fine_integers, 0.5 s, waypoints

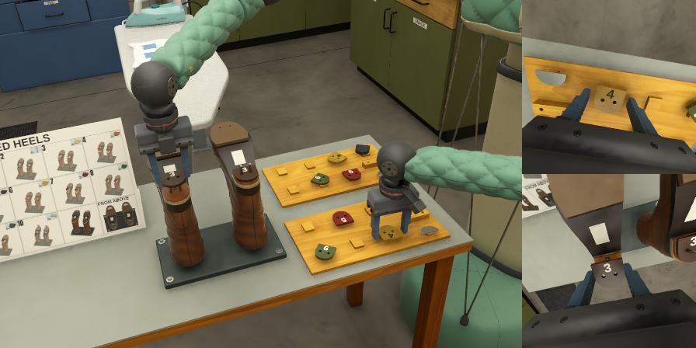R 1019 -205 278, 0 0 -100, -93 36 0, 52. L 589 41 32, 0 0 -100, 91 -41 0, 66. Base. Camera 1376 656 886, -46 -68 -57, -80 60 -7
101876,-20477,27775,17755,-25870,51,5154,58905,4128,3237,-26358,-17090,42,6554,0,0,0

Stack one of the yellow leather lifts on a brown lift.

101905,-20452,27235,17786,-25855,55,4115,58923,4065,3174,-26364,-17096,36,6554,-3,1,3
